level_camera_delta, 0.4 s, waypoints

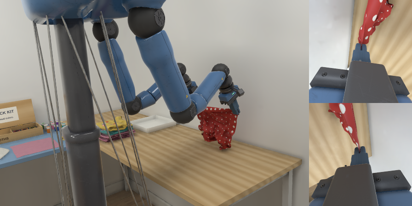R 364 342 1326, 37 89 26, 72 -45 52, 2. L 201 342 1552, 37 89 26, -72 46 -52, 2. Base. Camera 1368, -1 20 98, 100 7 0

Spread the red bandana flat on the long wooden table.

R467547476497500506501 L467547476496500506498 B500500500
